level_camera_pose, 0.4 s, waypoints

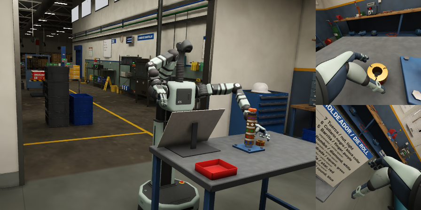R 34 251 1618, 0 100 0, 50 0 -87, 81, tips 13 -10 103, 18 89 104, 3 90 105, -11 90 102. L 760 501 1830, -21 76 -61, -94 0 33, 81, tips 13 10 103, 20 -89 104, 5 -89 105, -9 -34 55. Base. Camera 546, 1 16 99, 100 -5 0
R508563655500600500550500413081t500500500i500500500m500500500r500500500 L690625707479576439406500533081t500500500i500500500m500500500r500500500 B500500500

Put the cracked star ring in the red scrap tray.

R508563655500600500549500413081 L690627706t500497501i500504501m500504500
